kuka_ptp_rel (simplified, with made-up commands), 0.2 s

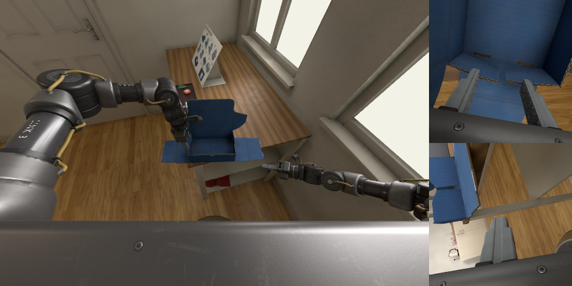R joints 33 60 -86 93 2 23 121, 436 -261 785, 38 82 -42, 2 -46 -89, 0. L joints 85 21 -105 92 -69 -4 71, 527 136 880, 1 -9 -100, -100 -1 -1, 55. Torso joints 784. Base. Head 0 56. Camera 119 -1 1468, 56 0 -83, 0 -100 0

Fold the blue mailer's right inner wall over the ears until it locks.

R: PTP_REL {A1 1.69, A2 -2.71, A3 0.73, A4 -3.58, A5 -1.84, A6 0.83, A7 0.80}
L: PTP_REL {A1 0.05, A2 -0.04, A3 0.02, A4 0.02, A5 -0.06, A6 0.02, A7 0.07}
L: GRIP(55.8)
